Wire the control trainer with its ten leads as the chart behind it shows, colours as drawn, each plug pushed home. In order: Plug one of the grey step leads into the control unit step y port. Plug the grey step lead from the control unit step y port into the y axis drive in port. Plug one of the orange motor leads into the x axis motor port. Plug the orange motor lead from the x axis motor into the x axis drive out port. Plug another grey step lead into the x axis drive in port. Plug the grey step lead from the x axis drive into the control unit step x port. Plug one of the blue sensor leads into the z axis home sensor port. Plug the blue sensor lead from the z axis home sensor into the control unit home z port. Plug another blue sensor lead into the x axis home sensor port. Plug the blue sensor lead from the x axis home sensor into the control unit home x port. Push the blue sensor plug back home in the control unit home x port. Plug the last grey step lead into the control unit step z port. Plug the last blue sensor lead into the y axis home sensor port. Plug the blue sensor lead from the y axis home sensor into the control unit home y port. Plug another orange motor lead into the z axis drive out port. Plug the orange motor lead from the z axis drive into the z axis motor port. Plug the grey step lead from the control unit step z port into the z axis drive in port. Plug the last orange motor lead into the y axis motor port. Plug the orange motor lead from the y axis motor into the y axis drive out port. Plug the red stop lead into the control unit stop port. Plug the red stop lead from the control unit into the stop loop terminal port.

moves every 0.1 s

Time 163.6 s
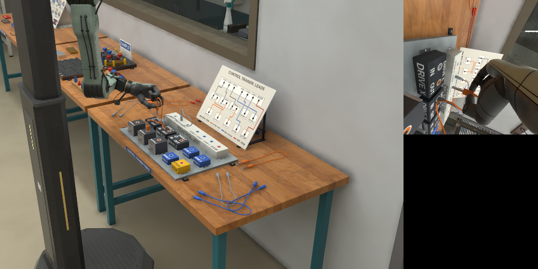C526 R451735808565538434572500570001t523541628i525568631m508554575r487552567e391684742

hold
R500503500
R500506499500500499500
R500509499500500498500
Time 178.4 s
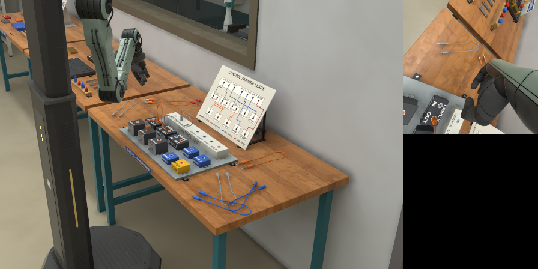C526 R431720838542585467477545586013t522533629i523579630m508553589r487548579e405696757

R500519500e500520500
R501519500e500520500
R501520500e500520500
R500520500e500520500
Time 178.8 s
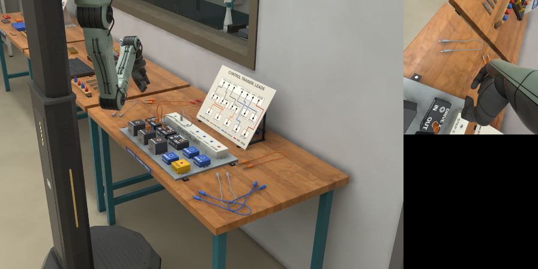C526 R431729838542585467477545586013t522533629i523579630m508553589r487548579e405704757

R499519499e500520500
R500519499e500520500
R500519500e500520501
R500521500e500520500
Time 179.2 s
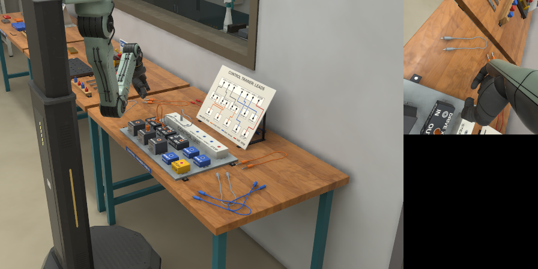C526 R431737837542585467477545586013t522533629i523579630m508553589r487548579e405713757

R500519500e500520500
R500515500e501519503
R500508500e501514503
R500503500
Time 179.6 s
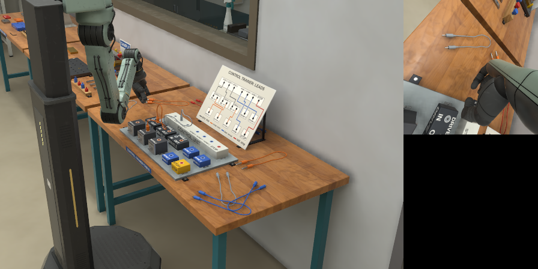C526 R431743837542585467477545586013t522533629i523579630m508553589r487548579e405721758

hold
hold
hold
R499501503500499501500
R498501507499498503500
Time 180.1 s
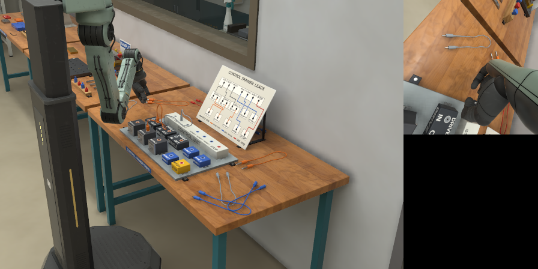C526 R431743838542585468476545586013t522533629i523579630m508553589r487548579e405721759

R496501514499496505500
R494501521499494507500
R492502529498492510500
R491503535497491513500
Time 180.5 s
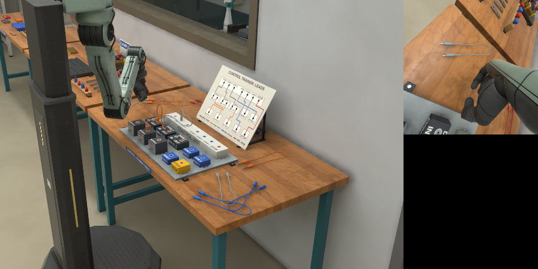C526 R428744847536588469464544582013t522533629i523579630m508553589r487548579e407718768

R490503538497490514500
R490504538498489514500
R489504535499489514500
R488504530499489514500
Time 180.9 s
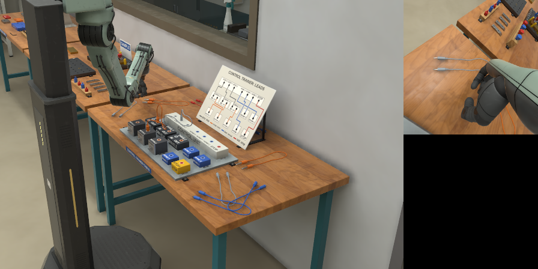C526 R422746863522592468443539572013t522533629i523579630m508553589r487548579e412709783

R487504524498489515500
R486505518498489515500
R485505510498490514500
R484505502498490514500
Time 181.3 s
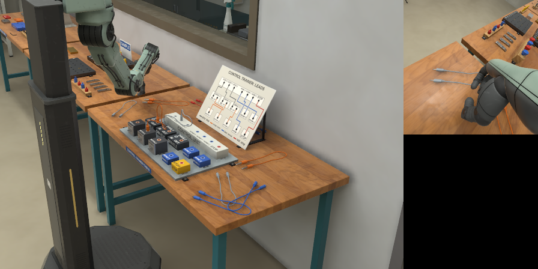C526 R416748871509594467426529561013t522533629i523579630m508553589r487548579e416701794

R484506494498489515500
R484507490498489515500
R483508486498490514500
R483508484497490514500
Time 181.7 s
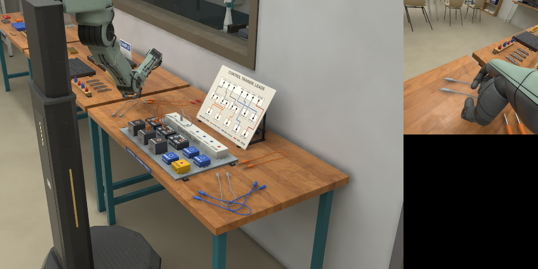C526 R407751867493593463411512545013t522533629i523579630m508553589r487548579e418699796

R484511485497490513500
R485512488498490512500
R488512490498491511500
R491510493498494509500
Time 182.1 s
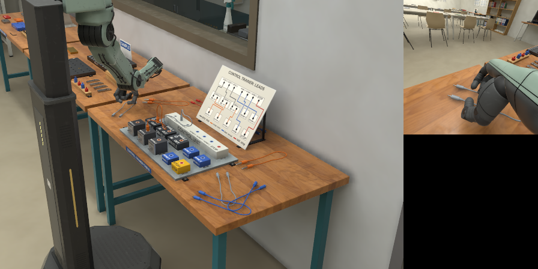C526 R400756861483589457405496530013t522533629i523579630m508553589r487548579e418697798

R495507497498497505500
R497505499499498502500
R499503500500499501500
R500502500
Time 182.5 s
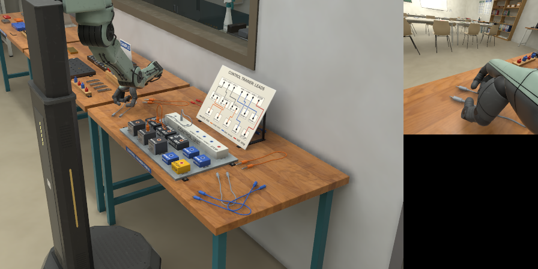C526 R399758860480587455404491527013t522533629i523579630m508553589r487548579e419694801

hold
hold
hold
R499502497t500503500i500497500
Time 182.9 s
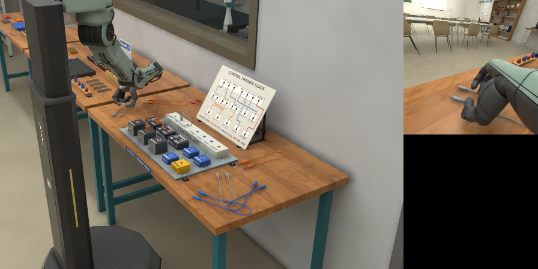C526 R399758860480587455404491527013t522533629i523579630m508553589r487548579e419694801

R498506494t500501499i500498499
R497510490t500506498i501494498m500500498r500501498
R497513488t500501500i500498500m500500501r500500501
R497514487t500501500i500499500m500499500r500500501
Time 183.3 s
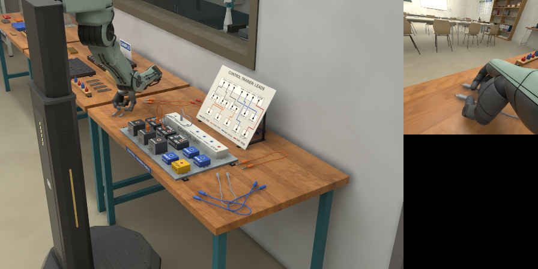C526 R397763855480587455404491527007t522537628i524575630m508553589r487548579e418698797

R497513489t501505498i501495498m500500498r500500498
R498511494t500500501i500500501m499500500r500501500
R500508497t500501500i500498500m499500500r500500499
R502506499t499497502i499503502m500500502r500500502
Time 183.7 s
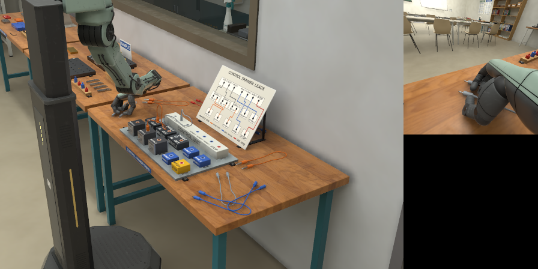C526 R397767853480587455404491527005t523539628i524573630m507552589r487549579e417700795

R502506499
R502504500
R502503499t500499500
Ri500501500
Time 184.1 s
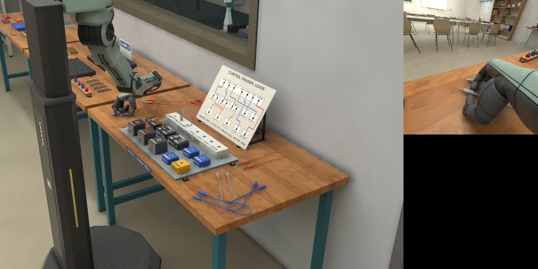C526 R398768853479587455404491527005t523539628i524575630m508552589r487549580e418700795

hold
Rt499497501i500502500
Rt499497502
hold
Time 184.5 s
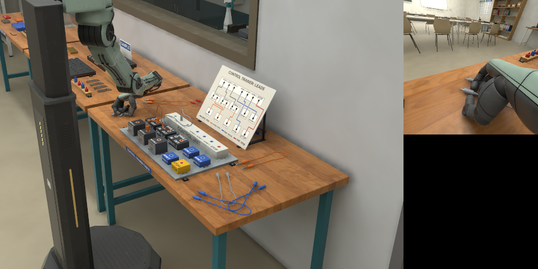C526 R398769853479587455404491527006t523538628i524576630m508552590r487549580e418700795

Ri499501501
Rt498497502
hold
Rt498496502
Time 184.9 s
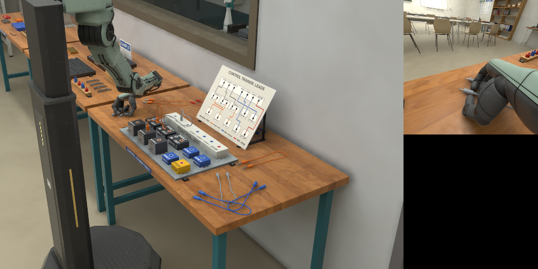C526 R398768853480587455404491527007t523538628i523576631m508552590r487549580e418700795

hold
hold
Rt499501501i500497500
Rt500503501i501495500
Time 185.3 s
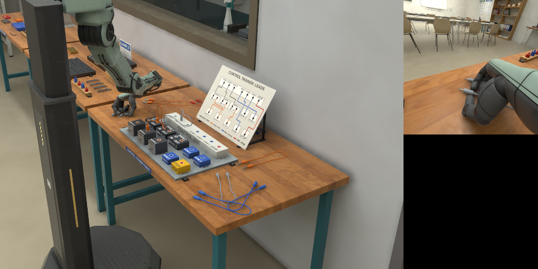C526 R398768853480587455404492527006t523538628i524575631m508552590r487549580e418700795

Ri501495500
Rt499502500i500495500
Ri500495500
Rt499502500i501495500
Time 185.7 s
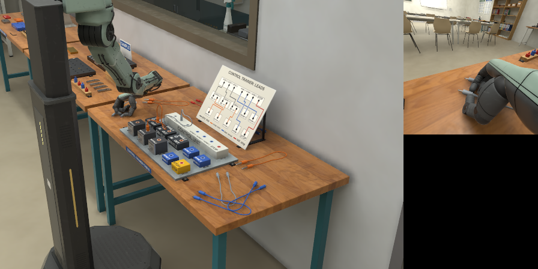C526 R398769853480587455404492527000t523541628i524568631m508552590r487549580e418700795

Rt499503501i501495500
Rt499499500i500499499
Rt499501499i500498498m500500499r500500499
Rt499502499i500497498m500500496r500500496
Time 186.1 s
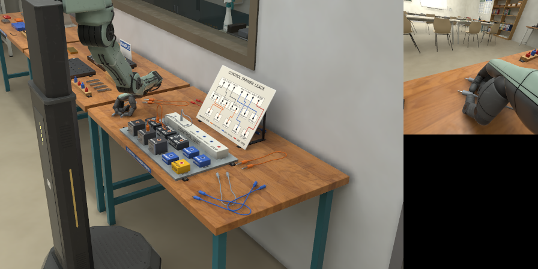C526 R398769853480587455404492527000t523541628i525567631m508552589r487549580e418700795

hold
Ri501497499m500500496r500500496
Rt500503500i501497499m500500496r500500497
Rm500500496r500500497
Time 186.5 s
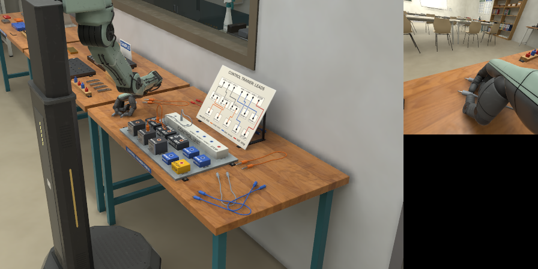C526 R398769853480587455404492527000t523541628i525566631m508553583r487549574e418700795

Ri500496498m500500496r500500497
Rt500506498i501494497m500500497r500501497
R499500499t500510496i501491495m500501497
R499498499t501511495i502490494m500501497r500501498
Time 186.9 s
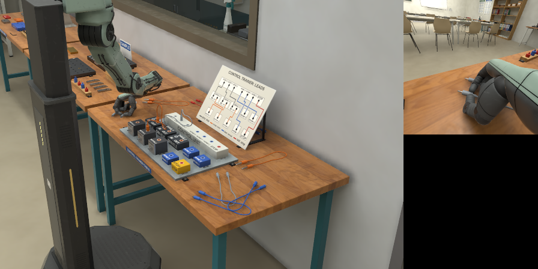C526 R398768853480587455404492527000t523542628i525566631m508553579r487550571e418700795

R500495500t501510496i502491495m500501497r500501497
R500493500t500507497i501493497
R500491500t500505498i501495498m500500498r500501498
R500490499
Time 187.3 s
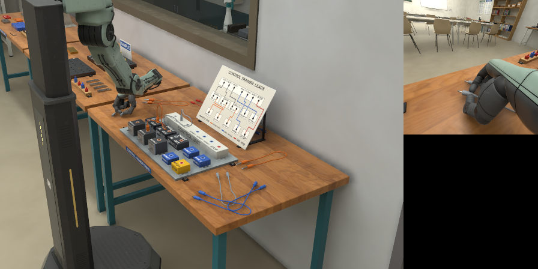C526 R398765853480587455404491527000t523542628i525566631m508554576r487551568e418701794

R500489500
R500491500
R500493500
R500495500
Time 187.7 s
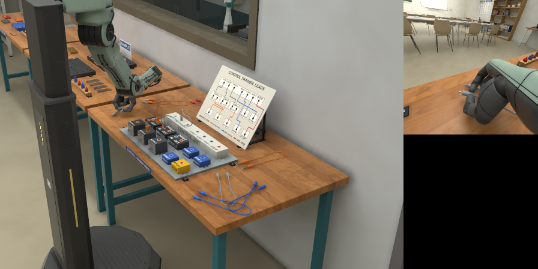C526 R398761853480587455404492527000t523542629i525566631m508554575r487551568e417702793

hold
hold
hold
R500499500502500500500t501506497i501494497
R500497500504500499500t501508496i501493496
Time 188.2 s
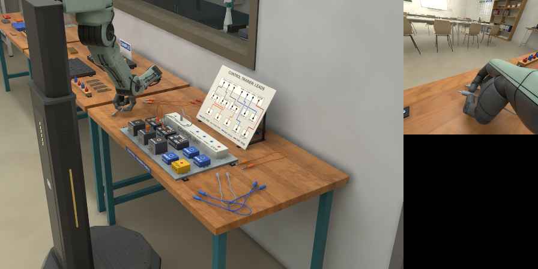C526 R398761853480587456404491527000t523542628i525566631m508554575r487551568e417702792

R500495499506500498500
R501492499509500497500i501492496
R501489498512501496500
R502486497514502495500t501509496
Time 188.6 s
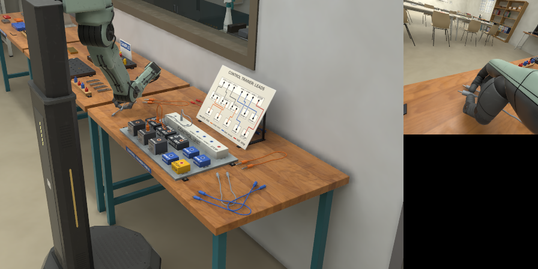C526 R399758853484594469404492527000t523542628i525566631m508554575r487551568e415708785

R503484496514503493500t502511495i502490495
R504484495513504491500t502513494i503489494
R505484494512505490500t502514493i503487493
R507484494511507489500t502515492i502485491
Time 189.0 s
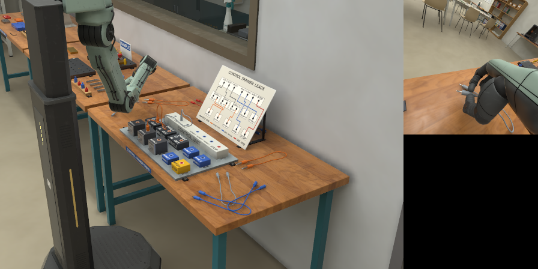C526 R401751852495599490405498531000t523542629i530566632m508554575r487551568e412715773

R508485493509509489500t502517491i498483489
R508487493508510489500
R509488492507511489500i502483489
R510488491506512489500t504517491i503484489
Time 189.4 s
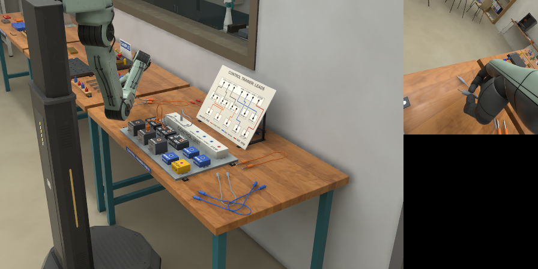C526 R405745849511599503412509546000t522543629i525566632m508554575r487551568e408720762

R511489491506513489500
R511490490505514490500
R512491490505514491500
R512491490505514491500
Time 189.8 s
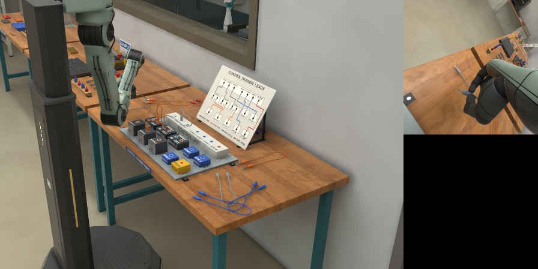C526 R411740845527596507425516565000t522543629i525566632m508554575r487551568e405723753

R513492490505515491500
R513492489504515491500
R513493489504515491500
R514494488505515491500
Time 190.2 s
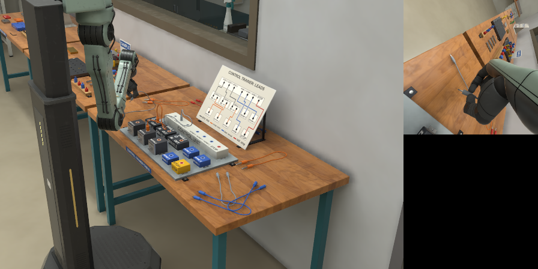C526 R418736841541591506445519581000t522543629i525566632m508554575r487551568e402724745

R515494488505515491500
R515494488505515491500
R515495488504514491500
R515496487504514490500
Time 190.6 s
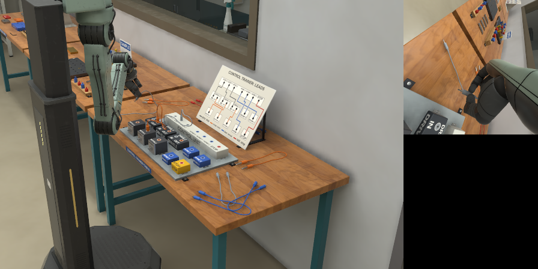C526 R425733835553585502467518593000t522543629i525566632m508554575r487551568e401725737

R515496487505514489500
R516496487505514489500
R516496487505513489500t505517491
R516497487505512488500
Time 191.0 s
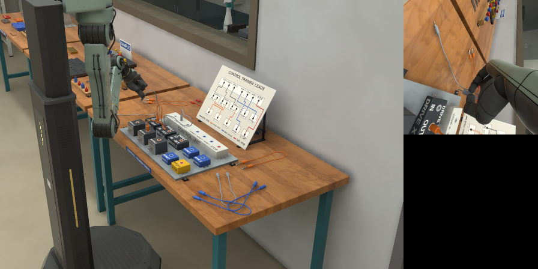C526 R433731829565576496490514599000t522543629i525566632m508554575r487551568e400725730

R516498487505512487500
R515499487505511486500
R514501488504509486500
R513503489504508486500
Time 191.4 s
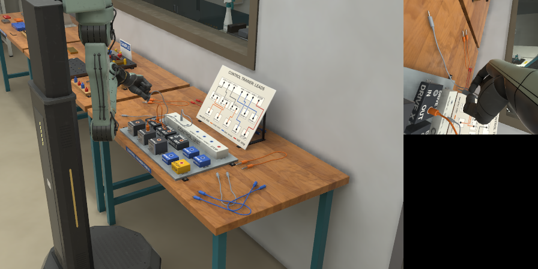C526 R440730823578562489509506599000t523543629i525566632m508554575r487551568e400725722

R511507491503506488500
R508513493502504491500
R505516496502502494500t505516492i503486491
R502517498501501496500t504511494i502490493r499501499
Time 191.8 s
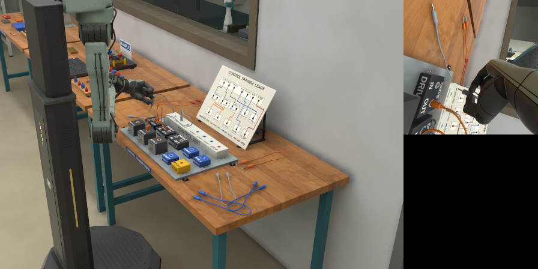C526 R444734820585551486516500599000t523543629i524566632m508554575r487551568e401724716

R501514499t504509495i502492495m500501499
R500509499t503508496i502493496m500501500
R500505500i501493496
hold
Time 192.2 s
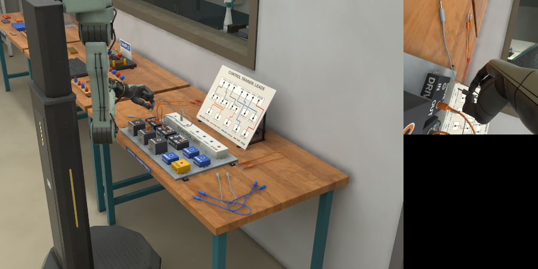C526 R445739820585550485517500599000t524542629i525566632m508555575r486552567e401724714

hold
hold
R500503500499500498500
R499506500498500494500
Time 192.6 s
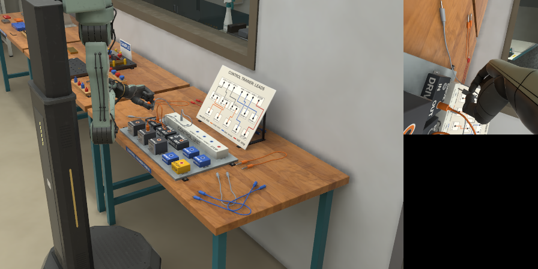C526 R445739820586549485517500599000t524542629i525566632m508555575r486552567e401724714

R499511500497500490500
R499514499497500487500
R499514499497500486500
R499513500497500488500t502510495i501491495r500500501
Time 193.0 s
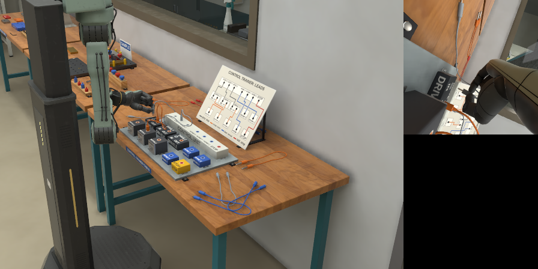C526 R445744819593532483517501599000t524542629i525566632m508555575r486552567e402724714

R499509500497500493500t502512494i502490494
R500506500t502513493i502488493
R500503500500500499500i502489494
Rt502508496i502493497r500500499
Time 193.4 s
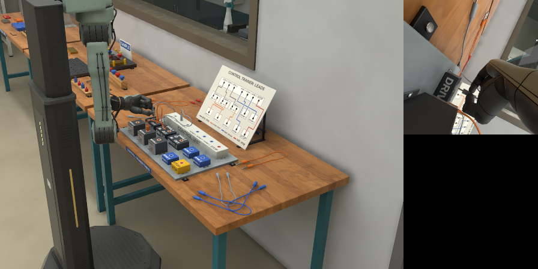C526 R445747819595525483517502598000t524542629i525566632m508555575r486552568e403724715

hold
Ri501493496
hold
hold
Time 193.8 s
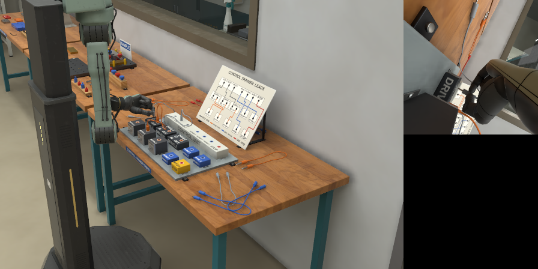C526 R444747819595525483517502598000t524542629i525566632m508555575r486552567e403724715

hold
hold
R500500501
R500501501
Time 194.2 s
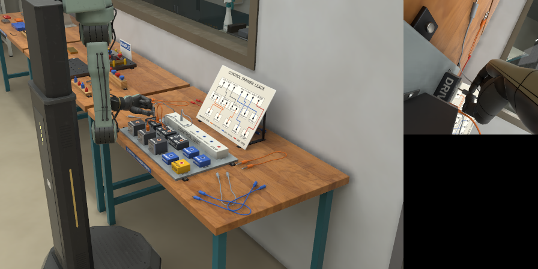C526 R444747820595525483517502598000t524542629i525566632m508555575r486552567e403724715

R500502500501500500500
R499503500
R499504500
R500504500
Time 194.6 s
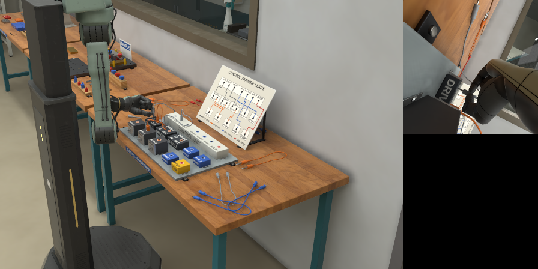C526 R444748820595525483517501598000t524542629i525566632m508555575r486552567e403724715

R500504500
R501505500
R501506500t502510495i502492495r500500501
R500505500t502512494i502490494
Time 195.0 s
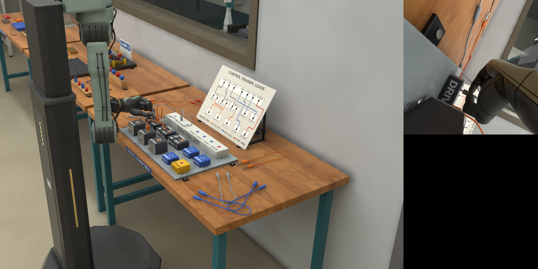C526 R444750820595525483517501598000t524542629i525566632m508555575r486552567e403724716

R500504500t502513493i502488493
Rt502515492i502487492
Rt503516491i503485491
Rt503517491
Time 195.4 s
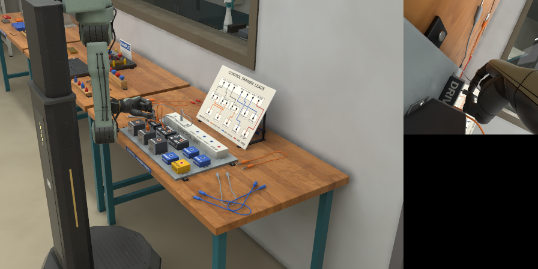C526 R444750820595525483517501598000t524543628i527566632m508555575r486552567e403724716

Ri501483489
hold
hold
Ri504484490
